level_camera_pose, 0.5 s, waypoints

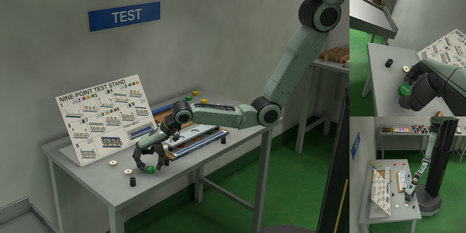R -95 832 1304, 1 100 0, -99 0 11, 45, tips 20 24 149, 31 89 150, 8 88 150, -13 49 79. Base. Camera 863, 0 43 90, 100 0 0
R476708576501600500401500511045t500500500i500500500m500500500r500500500 B500500500

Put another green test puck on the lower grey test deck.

R476709576500600500401500511040t500504500i500498500m500496500r500500501
